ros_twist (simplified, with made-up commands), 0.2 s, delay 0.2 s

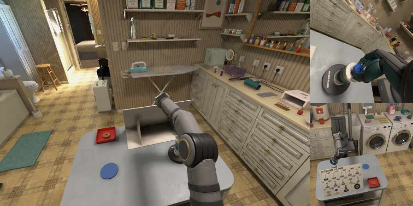R 526 -116 1023, 1 0 -100, -56 -83 -1, 26, tips 12 19 104, 18 57 105, 3 57 106. Base. Camera 28 139 1537, 84 -19 -51, -22 -98 0

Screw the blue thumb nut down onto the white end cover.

twist: {linear: {x: 0.000, y: -0.002, z: 0.000}, angular: {x: 0.00, y: 0.00, z: 0.00}}
gripper: {position: 0.032}
thumb: {thumb_x: 0.000, thumb_y: -0.007, thumb_z: 0.000}
index: {index_x: 0.001, index_y: 0.009, index_z: 0.000}
middle: {middle_x: 0.000, middle_y: 0.007, middle_z: -0.002}
cmd_vel: {linear: {x: 0.000, y: 0.000}, angular: {z: 0.00}}
